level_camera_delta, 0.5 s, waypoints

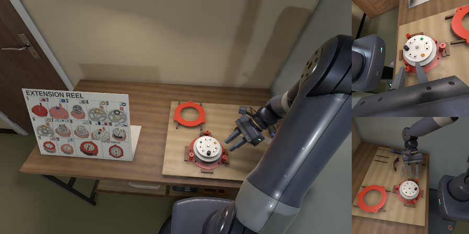R 215 599 336, -62 75 -23, -16 16 97, 29. Base. Camera 1511, 0 78 62, 100 0 0

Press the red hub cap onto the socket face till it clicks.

R602504523491546460500 B500500500
